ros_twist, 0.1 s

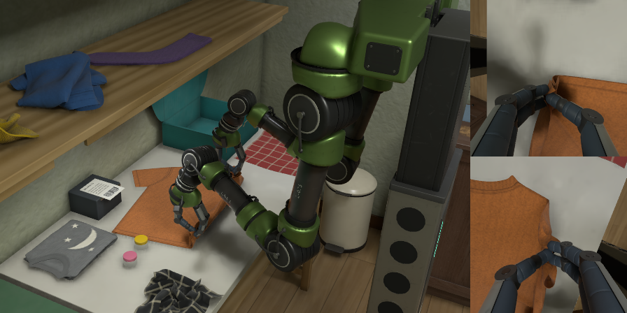R 484 -191 91, -21 -4 -98, -93 -31 22, 0, tips 0 -3 141, 12 7 145, -12 6 145. L 452 103 50, -23 -4 -97, 95 19 -24, 0, tips 0 4 141, 12 -8 145, -12 -8 145. Base. Camera -229 1225 1040, 39 -78 -49, -89 -46 3

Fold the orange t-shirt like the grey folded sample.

right_twist: {linear: {x: 0.114, y: 0.019, z: 0.013}, angular: {x: -0.10, y: 0.16, z: -0.09}}
right_gripper: {position: 0.000}
right_thumb: {thumb_x: 0.000, thumb_y: 0.000, thumb_z: 0.000}
right_index: {index_x: 0.000, index_y: 0.000, index_z: 0.000}
right_middle: {middle_x: 0.000, middle_y: 0.000, middle_z: 0.000}
left_twist: {linear: {x: 0.036, y: 0.002, z: 0.013}, angular: {x: -0.10, y: 0.16, z: 0.00}}
left_gripper: {position: 0.000}
left_thumb: {thumb_x: 0.000, thumb_y: 0.000, thumb_z: 0.000}
left_index: {index_x: 0.000, index_y: 0.000, index_z: 0.000}
left_middle: {middle_x: 0.000, middle_y: 0.000, middle_z: 0.000}
cmd_vel: {linear: {x: 0.000, y: 0.000}, angular: {z: 0.00}}
